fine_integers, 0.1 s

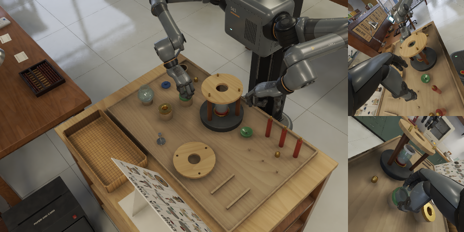R 496 31 80, 0 2 -100, -1 100 2, 44, tips 17 15 124, 26 76 125, 6 76 125, -13 40 67. L 400 398 229, 0 0 -100, -50 87 0, 76, tips 16 0 124, 28 -93 125, 6 -93 125, -13 -41 66. Base. Camera 1092 943 1173, -33 -57 -75, -81 58 -9
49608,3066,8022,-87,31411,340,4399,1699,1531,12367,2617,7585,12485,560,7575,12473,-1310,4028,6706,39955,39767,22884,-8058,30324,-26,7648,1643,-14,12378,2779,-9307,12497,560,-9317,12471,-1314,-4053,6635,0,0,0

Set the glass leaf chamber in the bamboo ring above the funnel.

49614,3021,7998,-87,31414,336,2680,1800,3253,12114,2566,6823,12379,560,6863,12269,-1310,4028,6458,39962,39745,22891,-8058,30324,-22,7645,1645,-24,12381,2799,-9353,12487,560,-9336,12472,-1336,-4083,6622,10,0,-1
